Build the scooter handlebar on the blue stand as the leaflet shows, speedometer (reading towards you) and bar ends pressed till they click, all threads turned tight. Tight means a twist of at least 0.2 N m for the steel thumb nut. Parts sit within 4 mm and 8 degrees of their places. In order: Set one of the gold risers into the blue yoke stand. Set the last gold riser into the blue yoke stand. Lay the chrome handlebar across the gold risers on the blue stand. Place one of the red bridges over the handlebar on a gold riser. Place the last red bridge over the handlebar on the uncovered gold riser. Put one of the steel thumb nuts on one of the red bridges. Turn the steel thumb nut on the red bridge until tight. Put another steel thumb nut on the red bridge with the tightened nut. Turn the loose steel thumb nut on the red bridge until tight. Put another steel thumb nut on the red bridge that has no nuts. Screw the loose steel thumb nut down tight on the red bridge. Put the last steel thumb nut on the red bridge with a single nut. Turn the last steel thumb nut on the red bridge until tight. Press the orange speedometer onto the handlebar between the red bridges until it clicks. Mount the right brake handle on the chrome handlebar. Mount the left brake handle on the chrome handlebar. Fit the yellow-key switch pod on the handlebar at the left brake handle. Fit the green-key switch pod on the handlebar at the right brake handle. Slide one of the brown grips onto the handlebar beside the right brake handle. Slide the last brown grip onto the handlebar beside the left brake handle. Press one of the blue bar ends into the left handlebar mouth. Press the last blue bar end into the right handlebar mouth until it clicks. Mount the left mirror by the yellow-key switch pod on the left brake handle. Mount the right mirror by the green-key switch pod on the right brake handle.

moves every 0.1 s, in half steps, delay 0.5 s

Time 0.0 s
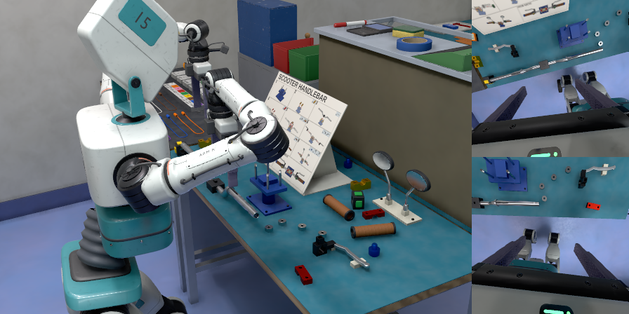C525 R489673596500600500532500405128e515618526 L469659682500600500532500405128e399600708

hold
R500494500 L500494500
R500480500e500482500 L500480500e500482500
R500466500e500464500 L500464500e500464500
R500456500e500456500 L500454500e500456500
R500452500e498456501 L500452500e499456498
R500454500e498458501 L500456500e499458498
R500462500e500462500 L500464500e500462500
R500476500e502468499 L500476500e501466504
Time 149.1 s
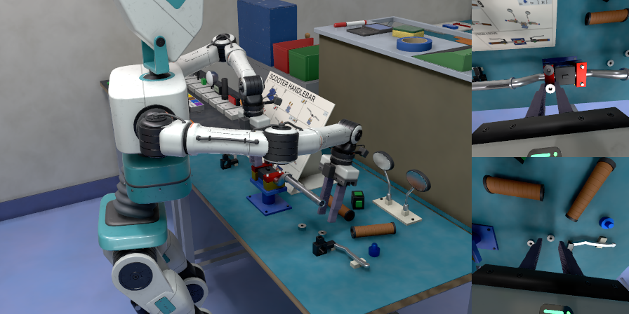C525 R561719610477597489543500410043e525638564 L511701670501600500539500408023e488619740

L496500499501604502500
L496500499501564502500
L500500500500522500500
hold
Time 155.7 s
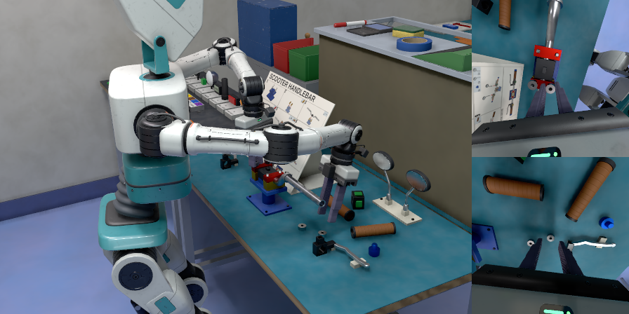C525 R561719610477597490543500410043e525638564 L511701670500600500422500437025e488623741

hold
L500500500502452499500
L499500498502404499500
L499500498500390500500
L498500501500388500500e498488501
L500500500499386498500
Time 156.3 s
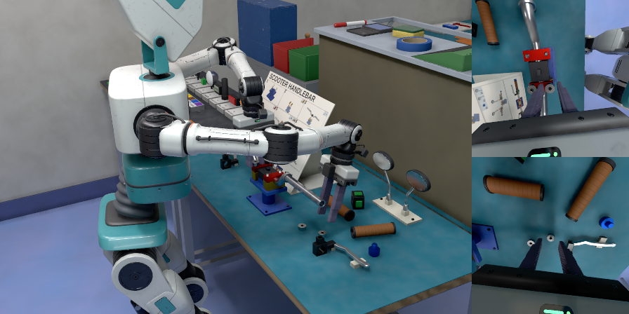C525 R561719610477597490543500410043e525638564 L510701670500600500412500453034e488622741

L499500498499388498500
L500500500500388500500
L500500500500388500500e499488498
L500500500499388498500
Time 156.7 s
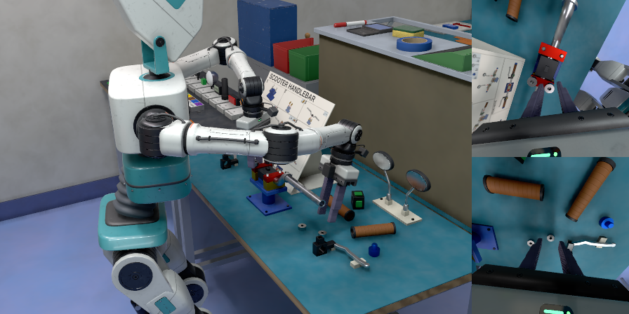C525 R561719610477597490543500410043e525638564 L510701670500600501451501413034e488622740

L500500500499388498500
L502500499498388501500e498492501
L502500499498388501500
L500500500500388500500
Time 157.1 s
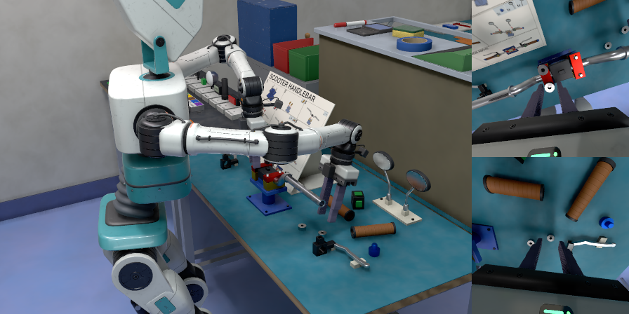C525 R561719610477597489543500410043e525638564 L510701670500600501535501406034e488620740

L498500501500388500500e499486496
L500498500499388498500
L500498500499388498500
L500500500500388500500
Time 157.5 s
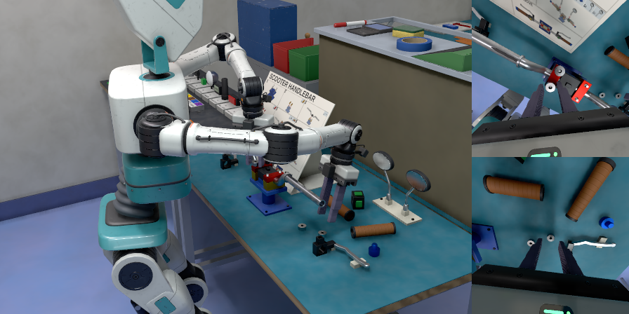C525 R561719610477597489543500410043e525638564 L510701670500600500597500475034e488617739

L500500500500388500500e499484492
L500500500500388500500
L500500500500388500500
L500500500500388500500
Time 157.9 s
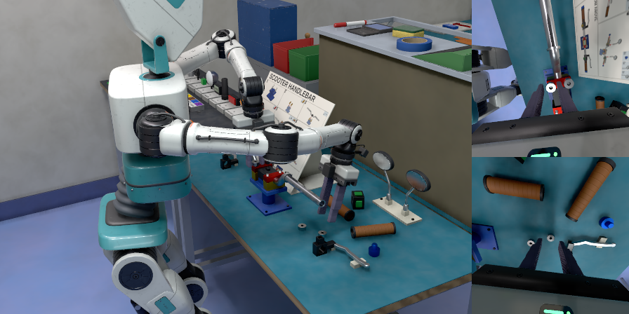C525 R561719610477597490543500410043e525638564 L510701670500600500588500548034e488615739

L500500500499388498500e497482492
L500500500499388498500
L500500500500388500466
L500500500500388500500
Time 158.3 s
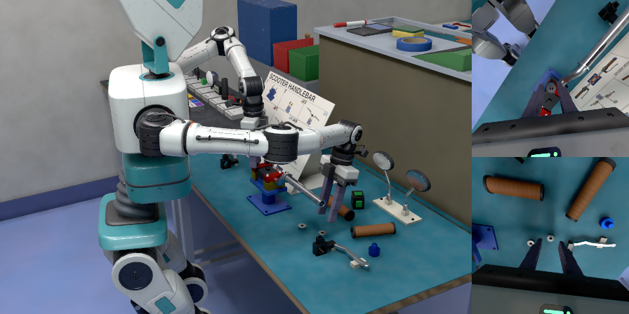C525 R561719610477597490543500410043e525638564 L510701670500600500510500599034e487612738

L500500500500394500500e499482490
L500500500500434500500
L500500500500486500500
L498500501500546500500
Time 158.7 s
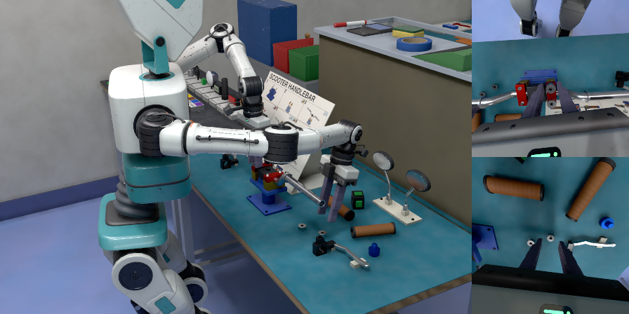C525 R561719610477597490543500410043e525638564 L510701670500600500432500573034e487609737

L498500501501592502500
L500500500501608502500
L500500500500612500500e501512504
L502500499500612500500
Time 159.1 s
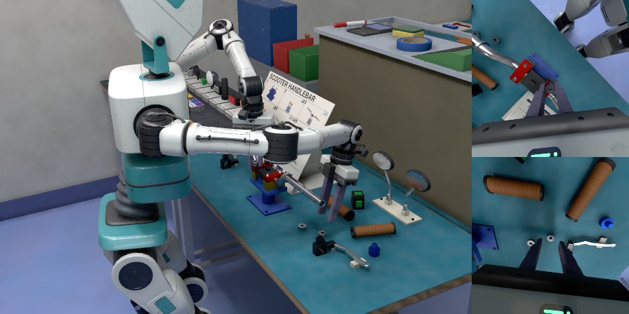C525 R561719610477597490543500410043e525638564 L510701670500600500402500521023e487606735

L501500497500612500500
L501500497500612500500
L501500497501612502500
L503500495501612502500e504506499
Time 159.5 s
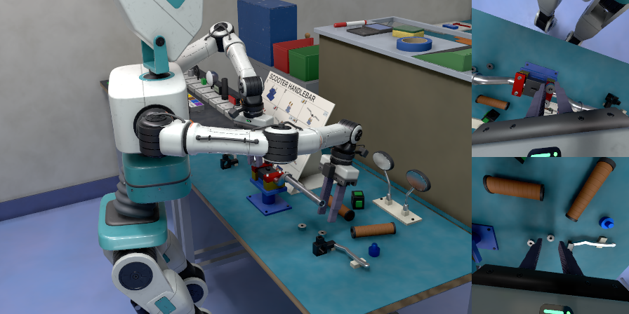C525 R561719610477597489543500410043e525638564 L510701670500600500436500577023e487610737

L503500495500614500500
L502500493500614500500
L502500493500612500500
L499500492498612501500
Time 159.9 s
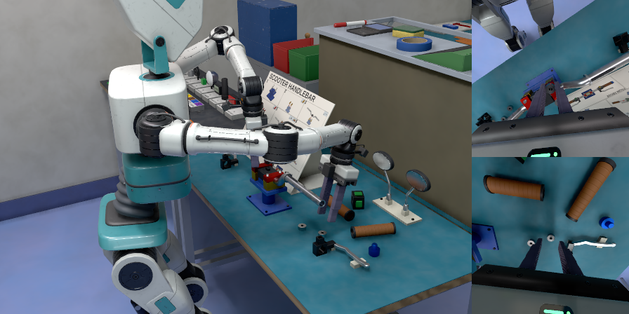C525 R561719611477597489543500410043e525638564 L510701670500600500506500600023e487613738

L499500492498614501500e501510504
L499500492498614501500e502506499
L497500491499612503500e503508501
L497500491499612503500e503510501
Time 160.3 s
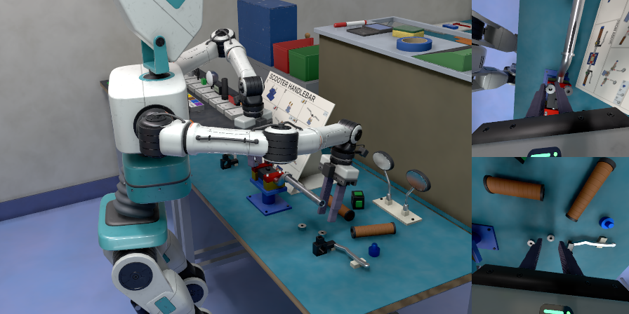C525 R561719611477597489543500410043e525638564 L510701671500600501586500552023e488616739

L495500491499614503500e501508502
L495500491499614503500e501510502
L496500493499612504500e503512501
L494500494499612504500e504512499
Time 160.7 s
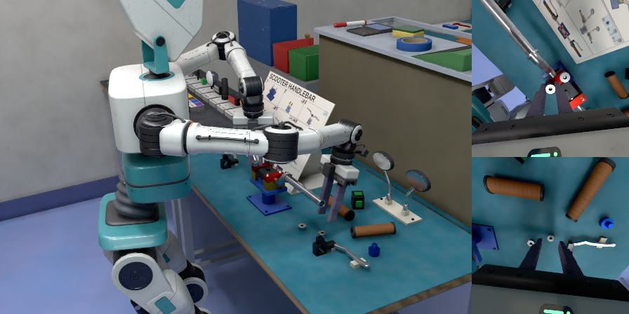C525 R561719611477597489543500410043e525638564 L511701671501600502595500469023e488618739

L494500494501612504500e504508499
L494500496501614504500e503506497
L492500496501614504511
L493500498501612502500
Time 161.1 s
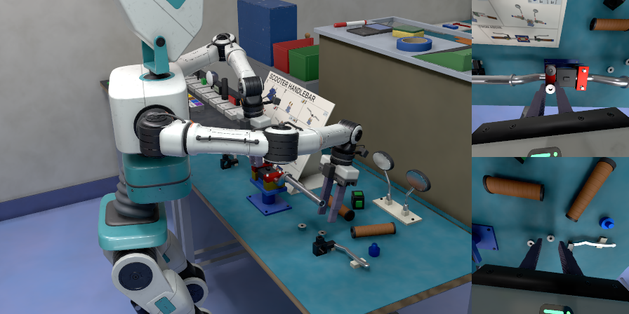C525 R561719611477597489543500410043e525639564 L511701670502600501548500412023e488619740

L495500497501604502500
L495500497503566501500
hold
L500502500
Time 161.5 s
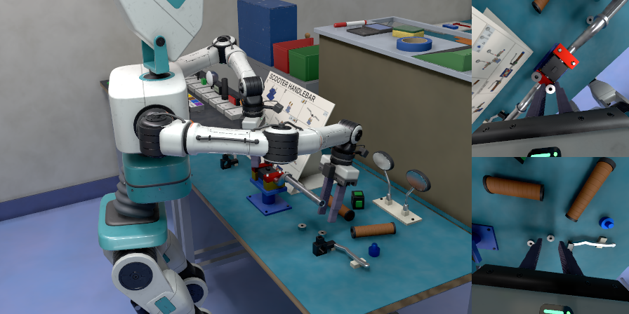C525 R561719610477597489543500410043e525639564 L511701670501600500455501411023e488622741

hold
hold
hold
L500500500500452500500e499488498
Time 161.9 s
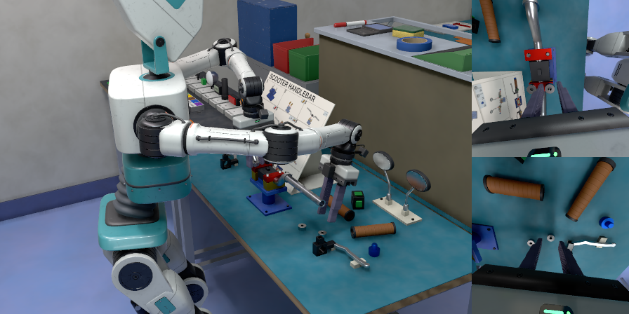C525 R561719610477597490543500410043e525638564 L510701670500600501412501453034e488623740

L500498500498406501500
L500498500500390500500
L500500500501388502500
L500500500501388502500e500492500
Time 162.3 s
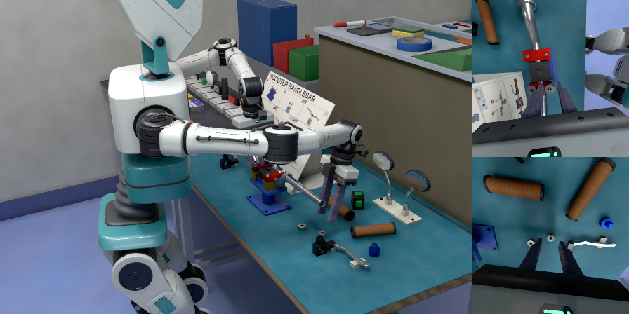C525 R561719610477597490543500410043e525638564 L510702670500600501412501452034e488623740

L501500502500388500500
L500500500499388498500
L500500500500388500500e497492503
L500500500500388500500
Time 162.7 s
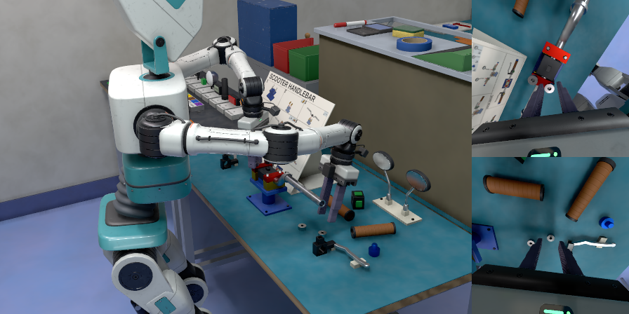C525 R561719610477597489543500410043e525638564 L510701670500600501461501408034e488622740

L500500500500388500500e497486499
L500500500500388500500
L500500500500388500500
L500500500500388500500
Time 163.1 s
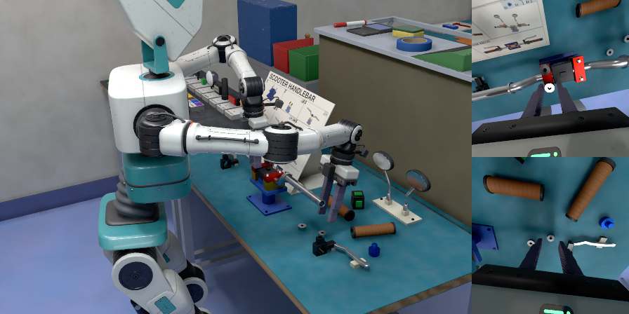C525 R561719610477597489543500410043e525638564 L510701670499600500544500410034e488620740

L500498500500390500500e497486499
L500498500500390500500
L498500501500388500500
L498500501500388500500e498486494
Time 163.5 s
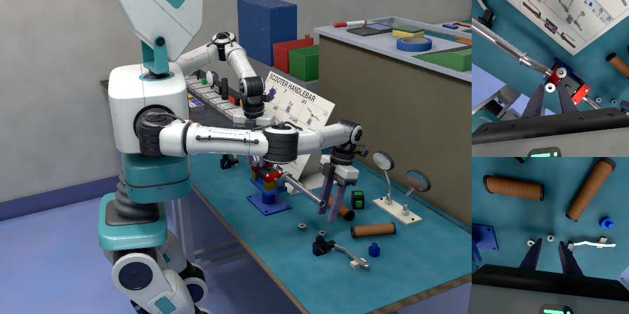C525 R561719610477597489543500410043e525638564 L510701670499600500597501475034e488618740

L500500500500388500500
L500500500500388500500
L500500500500388500500e499484492
L500500500500388500500
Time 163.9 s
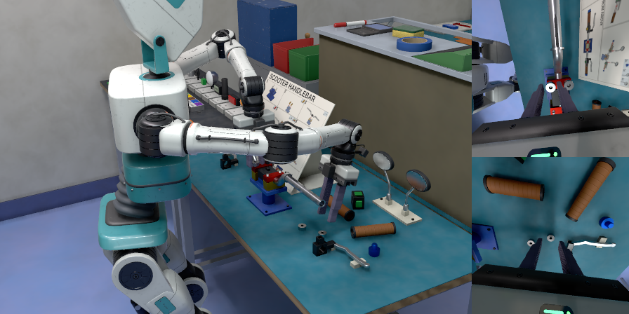C525 R561719610477597490543500410043e525638564 L510701670500600500576501565034e487615739

L500500500501388502500
L500500500501388502500
L502500499500388500466e499480490
L500500500500388500500
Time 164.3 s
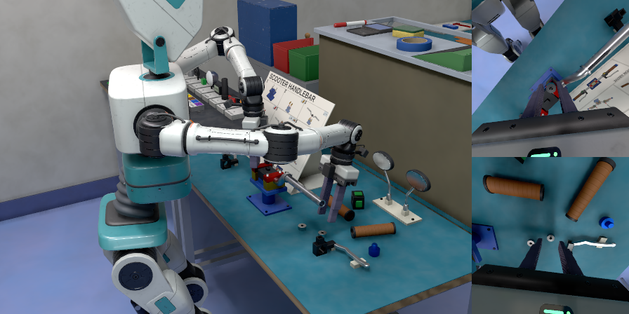C525 R561719610477597489543500410043e525638564 L510701670500600499511501599034e487613739

L498500501500396500500
L500500500500436500500
L500500500501486502500
L498500501501544502500
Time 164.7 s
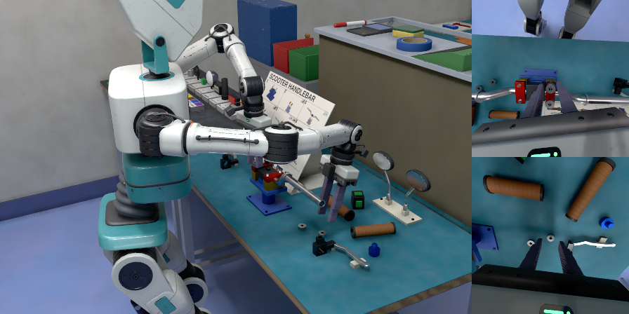C525 R561719610477597489543500410043e525638564 L510701670500600499425500566034e487608737

L498500501500590500500
L500500500500610500500e503516503
L500500500500612500500
L500500500500612500500
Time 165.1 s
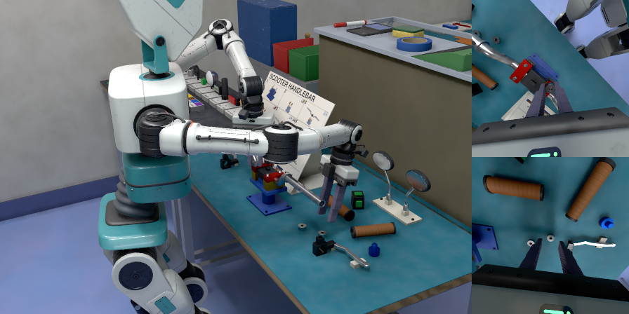C525 R561719610477597489543500410043e525638564 L510701670500600499403500523023e486606736

L502500499500612500500e503512503
L501500497500612500500
L501500497499612498500
L501500497499614498500
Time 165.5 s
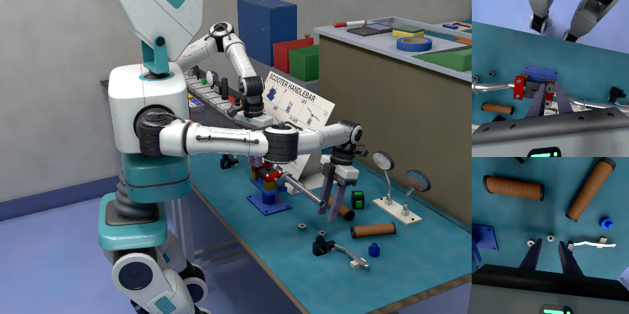C525 R561719610477597489543500410043e525638564 L510701670500600500446500584023e487610737

L501500496498614501500e501508502
L501500496498612501500
L501500496497612499500
L500500494497612499500
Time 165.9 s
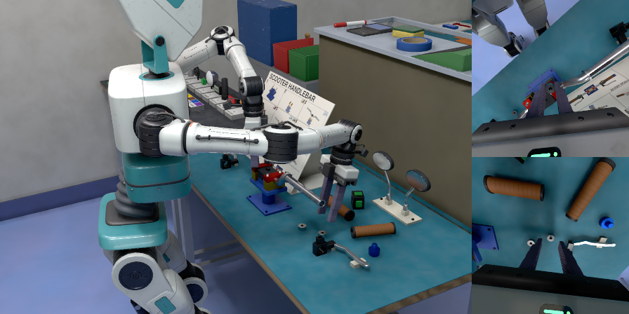C525 R561719610477597489543500410043e525638564 L510701670499600500518500598023e487612738

L500500494498612501500
L500500494498614501500e502506499
L497500492498614501500
L497500492498612501500
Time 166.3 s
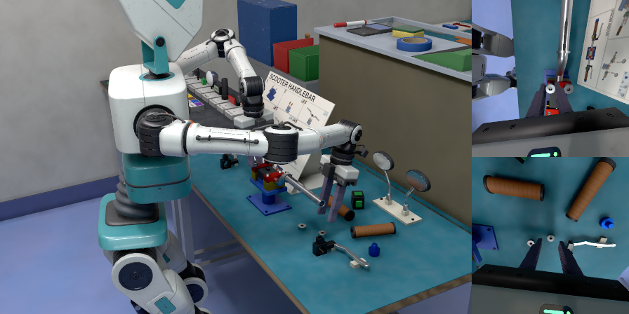C525 R561719611477597489543500410043e525638564 L510701671500600500591500541023e487616739

L496500493498612501500
L496500493498614501500e501508502
L496500495498614501500e501508502
L494500496499612503500
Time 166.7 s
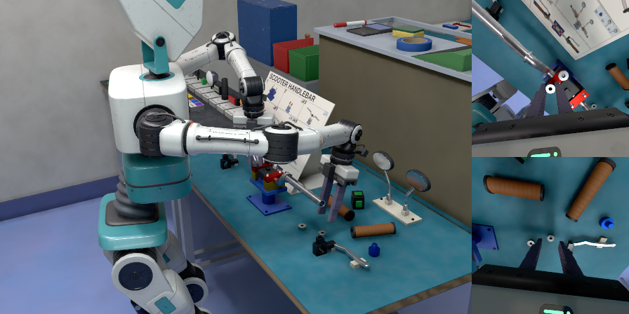C525 R561719611477597489543500410043e525638564 L511701671500600500595500467023e487617740

L494500496499612503500
L494500496499614503500e501506502
L495500497498614501511
L495500497500612500500
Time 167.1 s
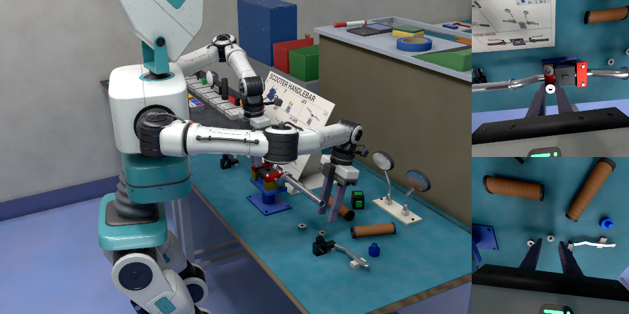C525 R561719610477597490543500410043e525638564 L511701670500600500527500404023e488620740

L496500499501604502500
L498500501501564502500e500500500
L500502500500522500500
hold
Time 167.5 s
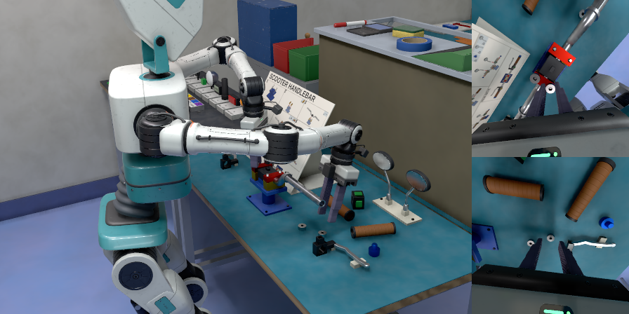C525 R561719610477597489543500410043e525638564 L511701670500600500454500411023e488622741

hold
hold
hold
L500500500500450500500
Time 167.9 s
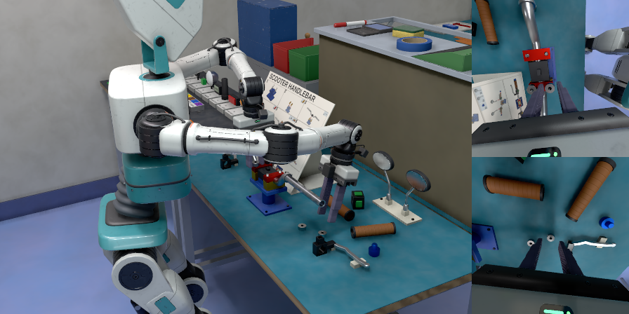C525 R561719610477597489543500410043e525639564 L510702670500600500411500454034e488623741

L500500500500402500500
L500500500500386500500e499490498
L500500500500384500500
L499498498498384501500
L499500498498384501500e499492498
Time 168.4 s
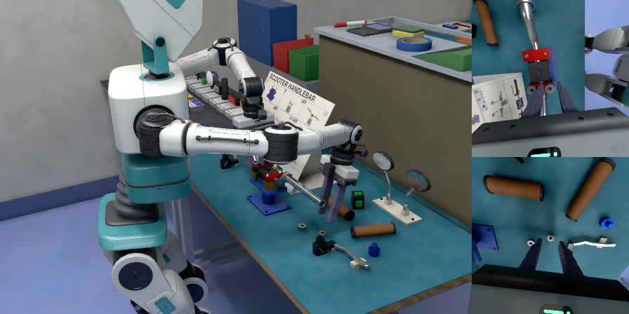C525 R561719610477597490543500410043e525638564 L510702670500600500419500441034e488623741

L500500500500384500500
L500500500501384502500
L500500500500386500500e499486496
L502500499500386500500
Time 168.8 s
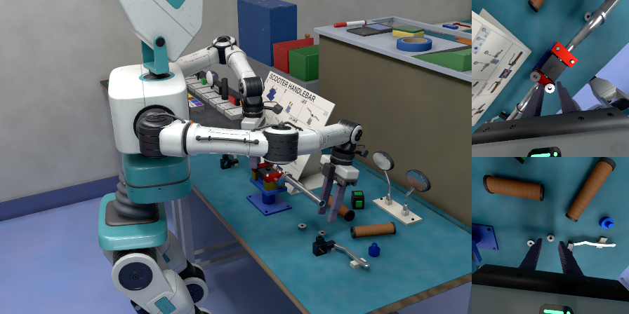C525 R561719610477597490543500410043e525638564 L510702670500600500483500401034e488621740

L500500500500384500500
L501500502500384500500
L500500500500384500500e499490498
L500500500500384500500
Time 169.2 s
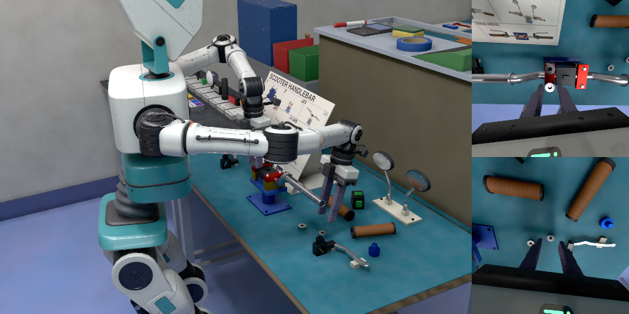C525 R561719610477597489543500410043e525638564 L510702670499600500566500425034e488620740

L500500500500384500500e499486496
L500500500500384500500
L500498500500384500500
L500500500500384500500e497484497
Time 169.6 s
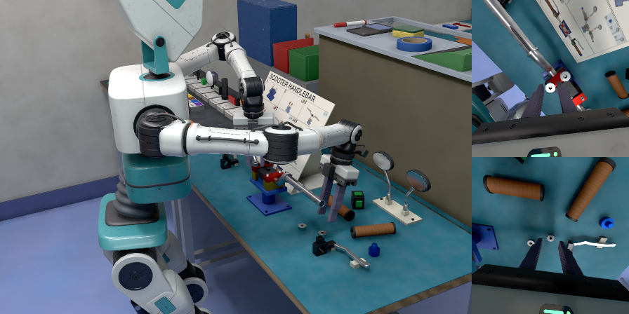C525 R561719610477597489543500410043e525638564 L510702670500600500600500503034e488618740

L500500500500386500500
L500500500500386500500
L500500500500384500500
L500500500500384500500e499478490
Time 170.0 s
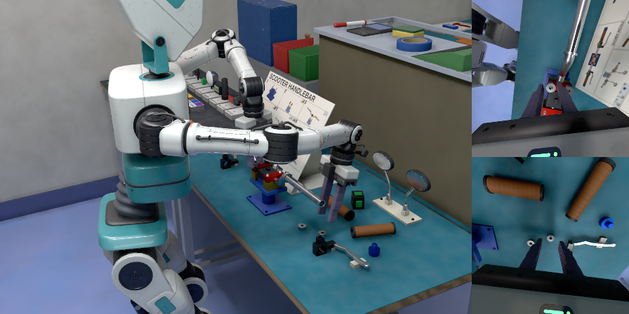C525 R561719610477597489543500410043e525638564 L510702670500600500561500579034e488615739

L499500498500384500500
L500500500500384500466
L500500500501384502500
L500500500501394502500
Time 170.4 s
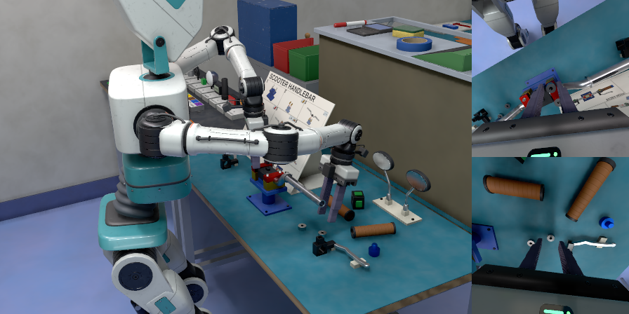C525 R561719610477597489543500410043e525638564 L510702670500600500467500594034e487612738

L500500500500434500500
L500500500500484500500
L498500501500544500500
L498500501500592500500e500508506
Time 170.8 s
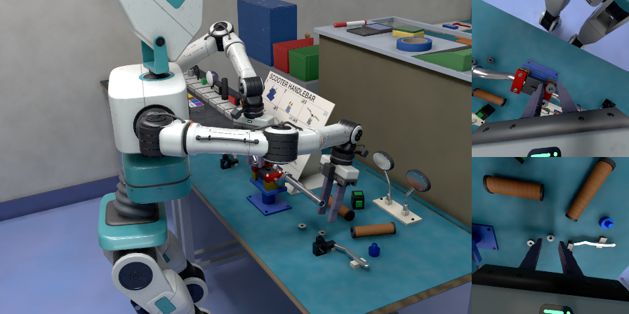C525 R561719610477597489543500410043e525638564 L510702670500600500406500534034e487607736

L500500500500610500500
L500500500500612500500
L502500499500612500500
L502500499498612501500
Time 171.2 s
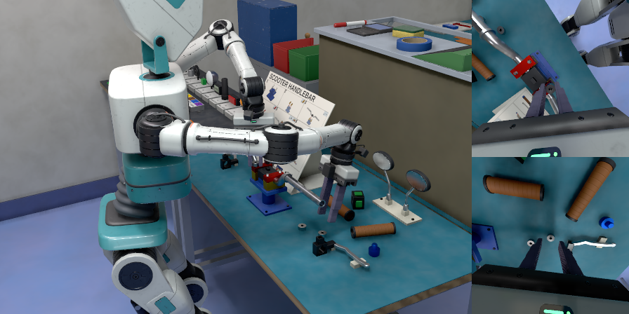C525 R561719610477597490543500410043e525638564 L510702670500600500402500520023e487607736

L502500499498612501500e500510506
L501500497499612498500
L503500497499612498500
L503500495498612501500
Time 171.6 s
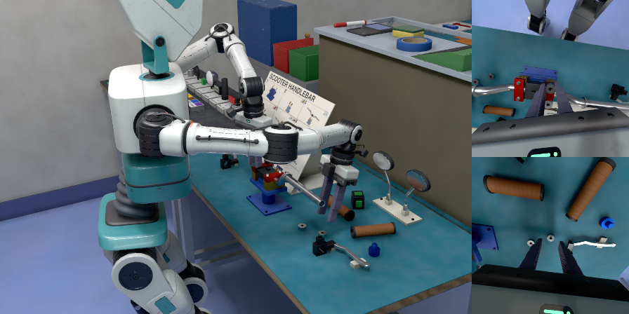C525 R561719611477597489543500410043e525638564 L510702670499600500450500587023e487611737

L503500495498614501500
L503500495497614499500e499508504
L502500493497612499500
L500500494498612501500
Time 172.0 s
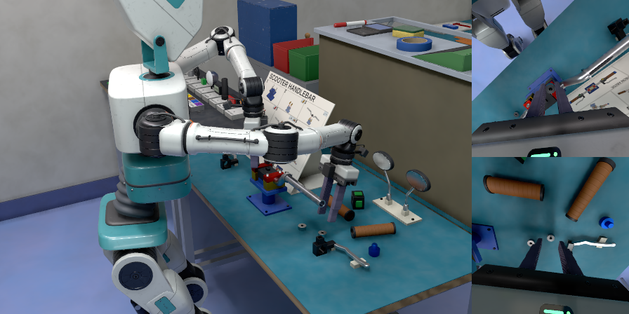C525 R561719611477597489543500410043e525638564 L510702670500600500533500595023e487613738

L500500494498614501500
L500500494498614501500e501506502
L498500494498614501500
L498500494498616501500
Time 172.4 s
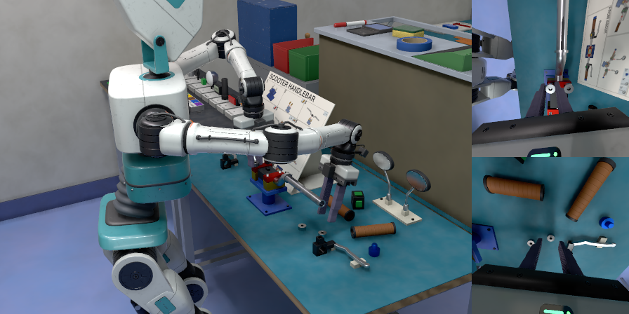C525 R561719611477597489543500410043e525638564 L510702671500600501593500537023e488616739

L498500494498616501500
L498500494499616503500
L498500494499616503500e502506499
L499500496498616501500
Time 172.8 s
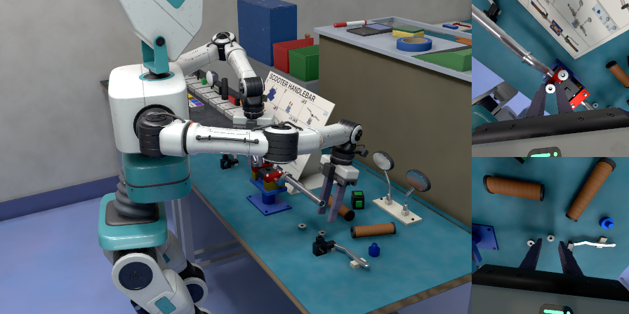C525 R561719610477597489543500410043e525638564 L511702670500600501594500465023e488618740

L501500497499616498500
L501500497499614498500
L499500496500616500500e502504499
L499500496500610500500
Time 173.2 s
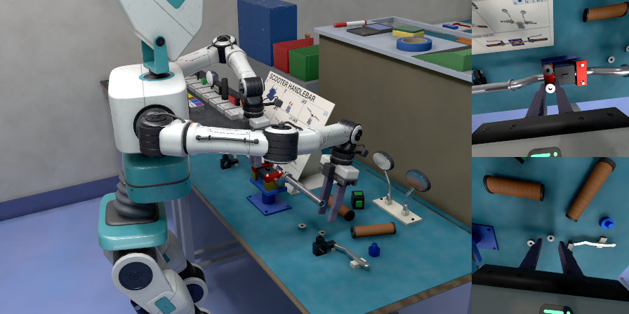C525 R561719610477597489543500410043e525638564 L510702670500600500534500406024e488621740

L499500496498568501500
L499500496498526501500
hold
hold
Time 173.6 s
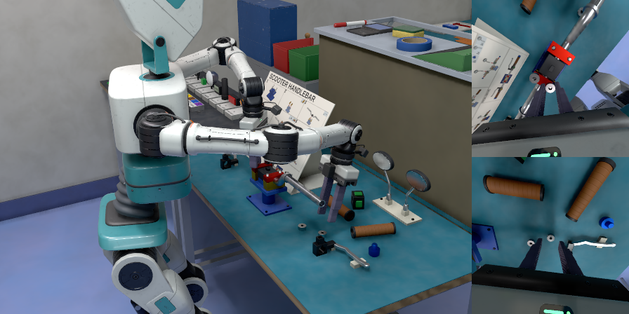C525 R561719610477597489543500410043e525638564 L510702670500600500442500419024e488622741

L499500496500502500514
hold
hold
hold
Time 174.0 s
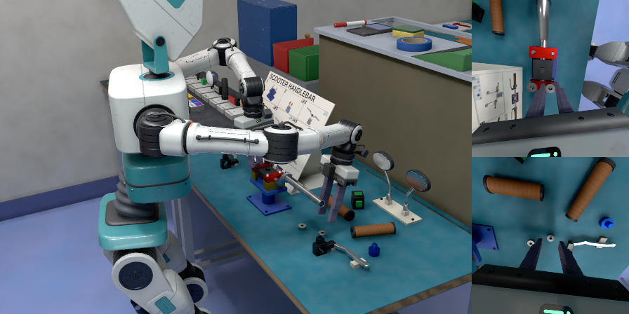C525 R561719610477597489543500410043e525638564 L511702670500600500421500439024e488623741

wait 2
R497510499 L499488503
R492526496 L498470501
R489542493 L500448506501494502524
R487550492500498500500 L499430521501484502500
